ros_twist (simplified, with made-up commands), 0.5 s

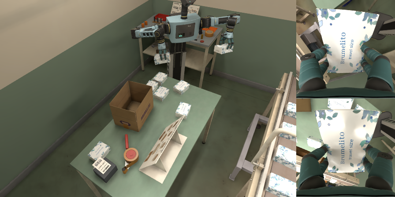R 410 -297 350, 16 12 -98, -95 29 -12, 71, tips 18 -41 131, 19 46 131, -19 46 131, -19 -45 131. L 410 300 351, 17 -12 -98, -95 -28 -13, 67, tips 18 41 131, 19 -42 132, -19 -43 131, -19 44 131. Base. Camera 1852 -665 1338, -69 9 -72, 19 98 -6

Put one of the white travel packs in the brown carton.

right_twist: {linear: {x: 0.001, y: -0.001, z: -0.001}, angular: {x: 0.00, y: 0.00, z: 0.00}}
right_gripper: {position: 0.056}
right_thumb: {thumb_x: 0.000, thumb_y: 0.000, thumb_z: 0.000}
right_index: {index_x: 0.000, index_y: 0.000, index_z: 0.000}
right_middle: {middle_x: 0.000, middle_y: 0.000, middle_z: 0.000}
right_ring: {ring_x: 0.000, ring_y: 0.000, ring_z: 0.000}
left_twist: {linear: {x: 0.001, y: -0.001, z: 0.000}, angular: {x: 0.00, y: 0.00, z: 0.00}}
left_gripper: {position: 0.052}
left_thumb: {thumb_x: 0.000, thumb_y: 0.000, thumb_z: 0.000}
left_index: {index_x: 0.000, index_y: 0.000, index_z: 0.000}
left_middle: {middle_x: 0.000, middle_y: 0.000, middle_z: 0.000}
left_ring: {ring_x: 0.000, ring_y: 0.000, ring_z: 0.000}
cmd_vel: {linear: {x: -0.162, y: -0.260}, angular: {z: 0.015}}
